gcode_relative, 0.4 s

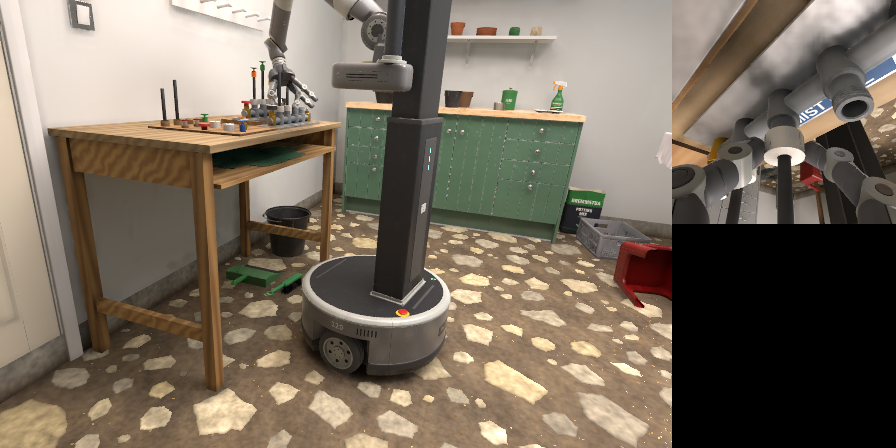R 503 -48 927, -43 26 -87, -58 -81 5, 32, tips 0 -28 176, 30 121 160, 0 27 178, -30 121 160. Base. Camera -606 1357 999, 48 -81 -32, -85 -52 5

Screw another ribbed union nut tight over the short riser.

G91 G1 X-2.1 Y-1.2 Z-0.3 A-0.1 B0.1 C-26.2 S16.5
M100 (thumb) 0.0 -1.1 0.8
M100 (index) 0.0 -8.8 6.8
M100 (middle) 0.0 1.8 1.1
M100 (ring) 0.0 -9.1 6.2
